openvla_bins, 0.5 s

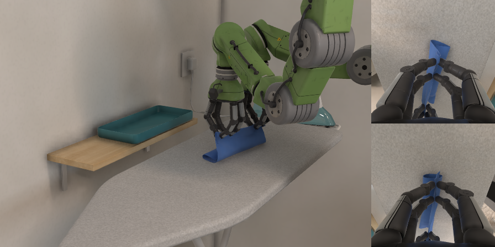R 204 -4 1807, -1 96 27, 86 15 -48, 1, tips 19 -2 147, 18 15 147, -18 11 149, -18 -5 148. L 107 24 1681, -1 97 26, -86 -14 49, 0, tips 19 15 145, 18 0 145, -18 -8 146, -18 8 146. Base. Camera 510, 1 -96 -27

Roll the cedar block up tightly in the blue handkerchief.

105 143 146 128 128 128 0 128 150 113 128 97 108 128 100 105 128 158 104 104 147 149 128 128 128 0 128 126 126 128 131 125 128 131 125 128 125 125 128 128 128
